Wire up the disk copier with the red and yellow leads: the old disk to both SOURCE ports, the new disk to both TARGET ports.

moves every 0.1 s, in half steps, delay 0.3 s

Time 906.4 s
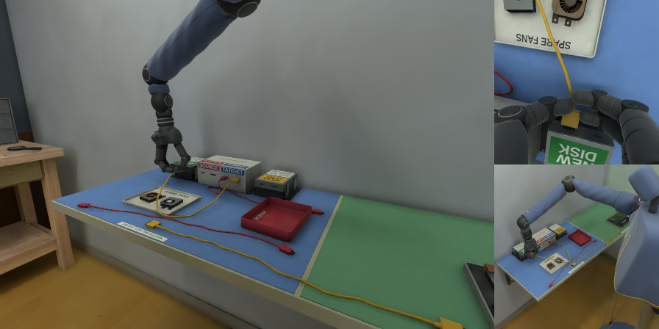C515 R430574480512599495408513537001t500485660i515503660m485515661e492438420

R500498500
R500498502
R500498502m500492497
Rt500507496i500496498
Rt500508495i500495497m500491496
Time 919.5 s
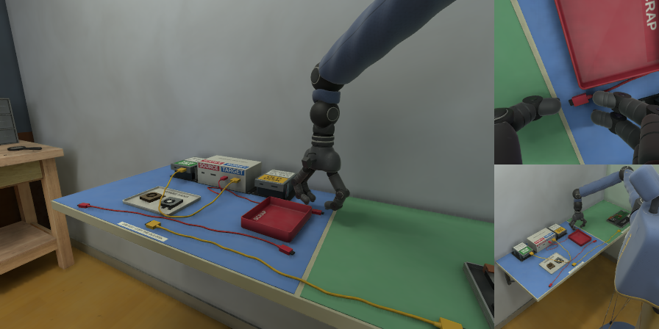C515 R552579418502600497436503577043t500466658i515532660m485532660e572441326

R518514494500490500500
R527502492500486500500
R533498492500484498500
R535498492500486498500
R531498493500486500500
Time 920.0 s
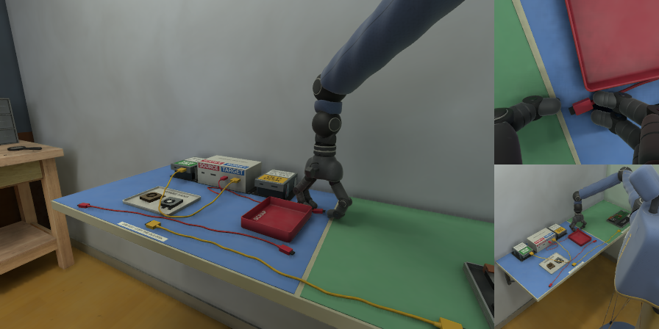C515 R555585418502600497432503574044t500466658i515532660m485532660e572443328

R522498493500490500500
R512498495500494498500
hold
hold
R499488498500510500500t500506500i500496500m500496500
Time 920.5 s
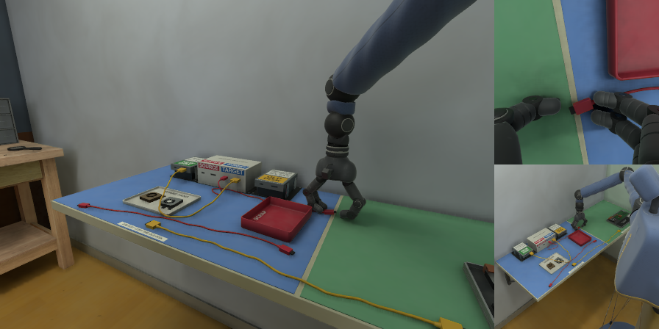C515 R563585417502600498424503565044t500466658i515533660m485532660e573443325

R496478499500522500500t500507500i500495500m500495500
R494472500502534500500i500495500m500495500
R490470499502542500500t500503500i500495500m500495500
R488474499501546502500i500495500m500496500
R485480500501546502500t500497500i500500501m500499500
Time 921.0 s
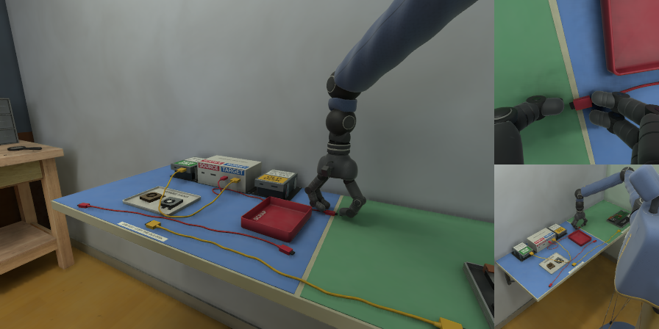C515 R563583417502600498431503572035t500472658i515529660m485529660e573443324

R483488502502546500500t500500499i500498499m500498499
R483492504502546500500t500502500i500499500m500499500
R481494503504546501500t500503499i500497499m500498499
R481496503504544501500t500506498i500495498m500495498
R483496502504540501500t500501500i500499500m500499500
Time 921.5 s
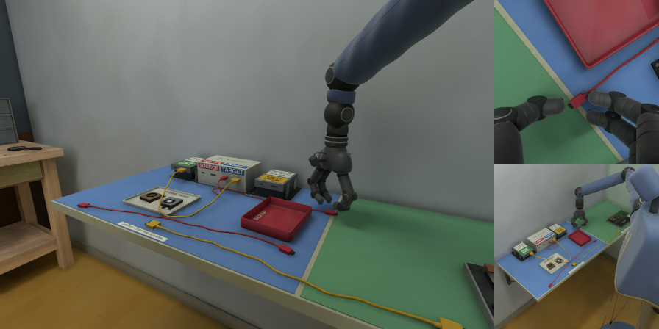C515 R560578418501600499467501594030t500472658i515525660m485525660e574443322

R484496500502536500500t500499501i500501501m500501501
R488498499502528500500e500496508
R491498502502520500500
R496496501500510500500
hold
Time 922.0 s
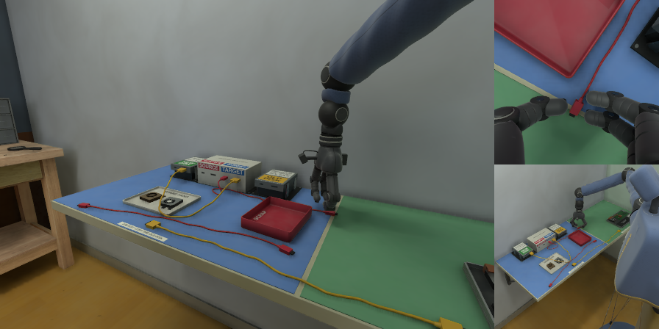C515 R556578418500600501503499600025t500475658i515523660m485523660e574444321

hold
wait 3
R497496495
hold
R499496496
hold
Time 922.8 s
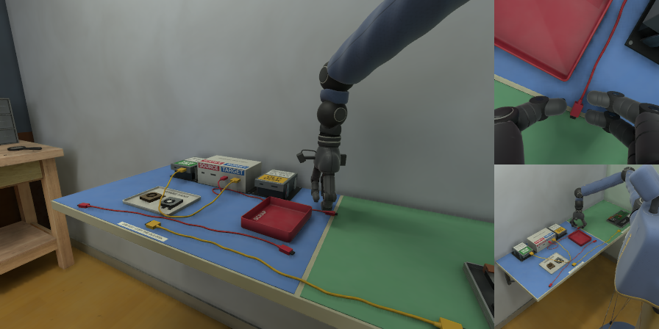C515 R555578419500600501510499600026t500475658i515524660m485523660e574443322

hold
R499508506502510500500
R501520513502518500500
R503526513500516500500
R502524509500510500500
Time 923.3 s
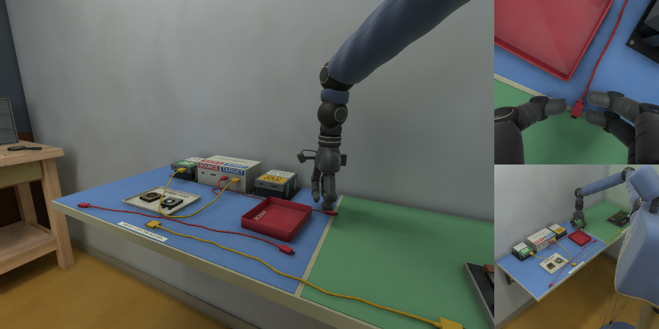C515 R556578418500600501509499600027t500475658i515524660m485523660e574443321

R499518504
R498512500
R497504497
hold
hold
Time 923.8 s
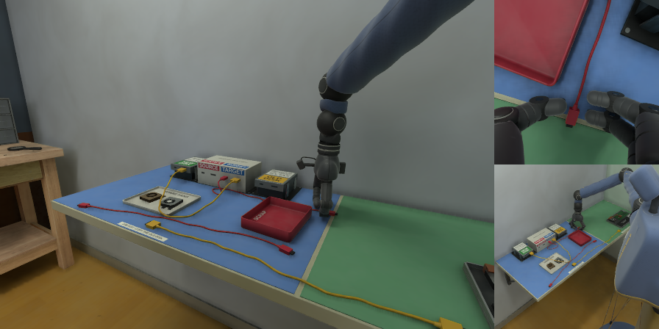C515 R556585421500600501520499598027t500475658i515524660m485523660e572445326

hold
R500500498500502500500
R500502498
R500500498500502498500
Rt500500501
hold
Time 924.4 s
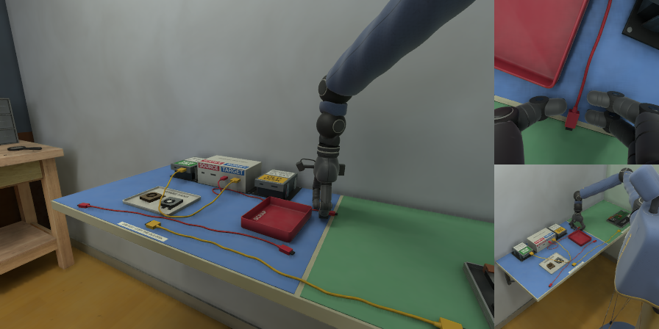C515 R556586421500600502521498598026t500475658i515524660m485523660e572445326

hold
Rt500505501i500495500m500495500
hold
Ri500495500m500495500
Rt500503500i500495500m500495500
Ri500495500m500495500
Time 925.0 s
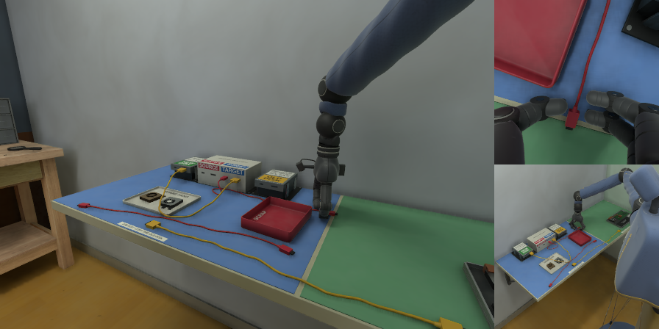C515 R556586421501600501521498598022t500477658i515522660m485521660e572445327

Rt500502500i500495500m500495500
R499500498t500503501i500495500m500495500
Rt500503501i500495500m500495500
Rt500499501i500495500m500501500
Ri500495501m500501500
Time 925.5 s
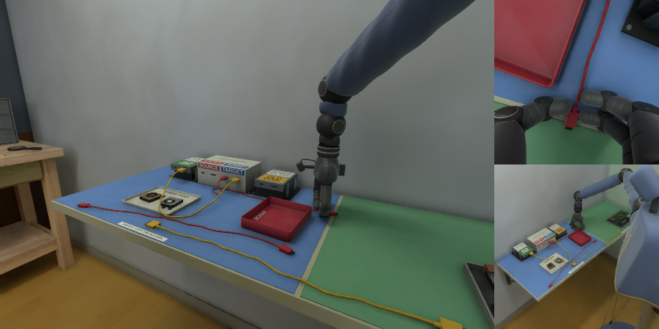C515 R557586421501600502521498598011t500481658i515514660m485514660e572445327

Ri500495500
Ri500495500
Ri500495500
Rt500502500i500499500m500499500
Rt500506498i500498498m500495498
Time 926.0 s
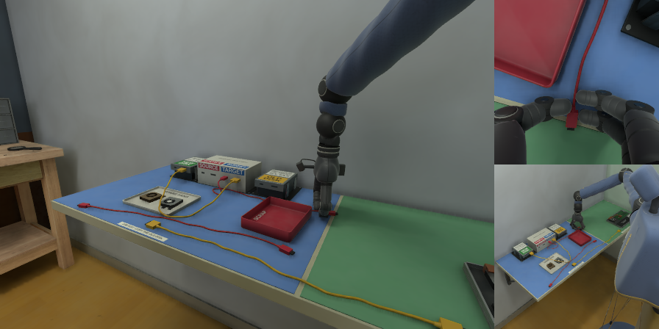C515 R557586421501600502521498598007t500481658i515507660m485514660e572445327

Rt500510496i500495496m500492496
Rt500510496i500494496m500492496
Rm500492497
hold
Ri500495498
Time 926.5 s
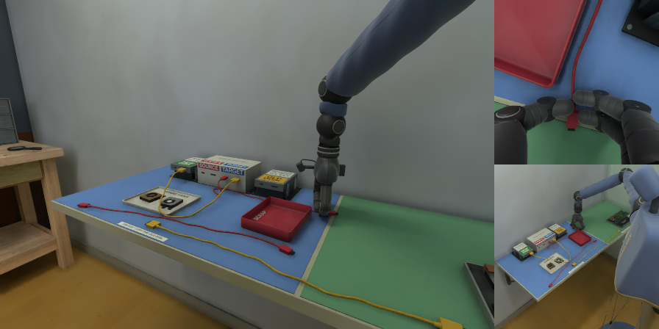C515 R557586421501600502521498598000t500485657i515504658m485512659e572445327

Rt500508496i500494497
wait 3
R495478497500498500500
R486452497500494500500
R465428493500488500500t500507497i500495498
R438416493500482502500i500496498m500493497
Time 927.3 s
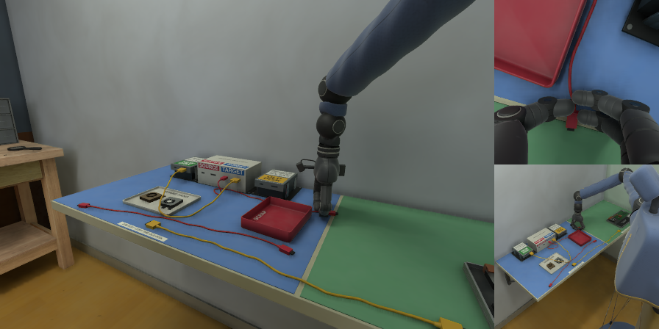C515 R557586421501600502521498598000t500486657i515503658m485512659e572445327

R418418490500478502500i500495498m500492497
R407424491498476500500t500509496i500494497m500491496e500484506
R399440491498476500500t500509495e495486521
R391454497498474501500i500494496m500490495
R386474496498474501500t500509495i500493496
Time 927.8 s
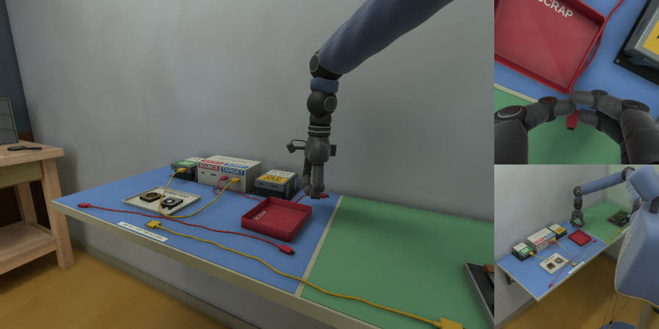C515 R546569420500600503509497600000t500486658i515503659m485512660e574442321

R383488497498474501500
R381498499498476501500t500508496i500495497m500491496
R382504501498476500500t500509495i500494496m500490495
R382508501498476500500i500495497m500491496
R382508501498476501500t500506497i500497498m500493497
